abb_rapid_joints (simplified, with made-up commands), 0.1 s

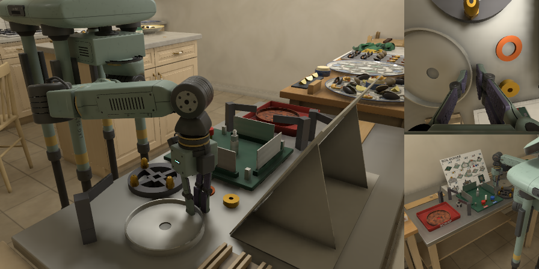R joints 70 100 -83 93 -80 97 -145, 719 -209 22, 0 0 -100, 20 98 0, 18. Torso joints 554. Base. Camera 1114 -643 445, -60 70 -40, 76 64 -2
MoveAbsJ [70.1,99.9,-82.6,92.7,-79.9,96.9,-144.6], v10, fine, tool0;
g_MoveTo 18.0;
Set_torso [554.4];
Set_base [0.0,0.0,0.0];

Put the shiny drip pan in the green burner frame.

g_MoveTo 0.0;
Set_base [-0.1,-0.2,0.0];
